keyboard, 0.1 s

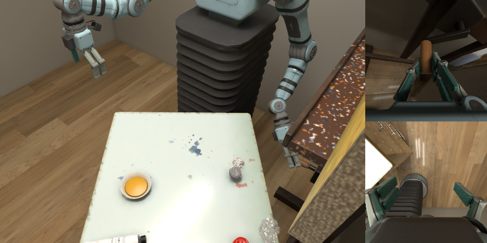R -327 549 773, 0 100 0, -77 0 64, 120. L 443 882 614, 29 61 -74, -55 -53 -65, 23. Camera 1549, 0 73 69, 100 0 0

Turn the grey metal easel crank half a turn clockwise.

L> d5 r12 w6 i1 l1 x8
